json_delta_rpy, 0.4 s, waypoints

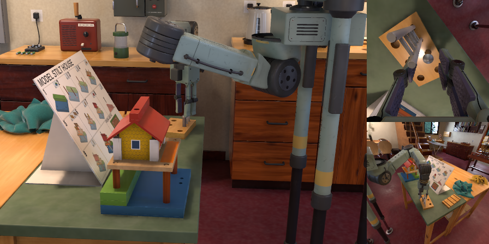R 468 -197 79, 0 1 -100, -70 72 0, 38. Base. Camera 485 1316 510, -1 -95 -30, -100 1 1

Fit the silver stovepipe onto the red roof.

{"arm": {"position": {"x": 0.4, "y": 0.0, "z": -21.9}, "rotation": {"roll": -0.5, "pitch": -0.1, "yaw": 0.0}, "grip": 0.23}, "base": {"forward": -0.1, "left": 0.1, "turn_left": 0.0}}
